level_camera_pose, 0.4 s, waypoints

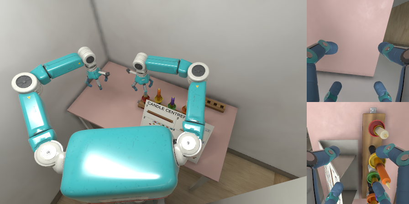R -63 866 661, 0 100 0, 95 0 32, 70, tips 0 -42 123, 41 0 123, 0 42 123, -41 0 123. L -329 842 680, 0 100 1, 45 1 -89, 78, tips 0 45 123, 45 0 123, 0 -45 123, -45 0 123. Base. Camera 1177, 0 84 54, 100 0 0
R484716415500600500595500532070t500500500i500500500m500500500r500500500 L418711420500600501545501411078t500500500i500500500m500500500r500500500 B500500500

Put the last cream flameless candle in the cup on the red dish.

R483710408500600500595500532070r499500500 Lm500499500
